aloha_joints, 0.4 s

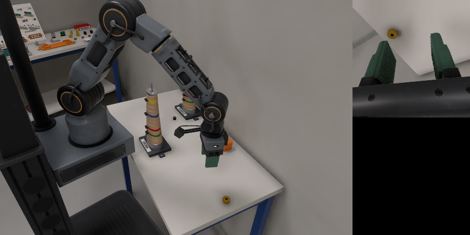R joints 56 30 107 0 43 -24, 309 -364 154, 0 1 -100, 53 85 0, 49. Torso joints 476. Base. Camera -155 -781 723, 51 65 -56, 79 -62 0
[0.972, 0.517, 1.874, 0.001, 0.757, -0.418, 0.53, 0.476, 0.000, 0.000, 0.000]

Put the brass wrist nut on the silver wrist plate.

[1.027, 0.831, 1.590, 0.005, 0.718, -0.740, 0.53, 0.476, 0.000, 0.000, 0.000]
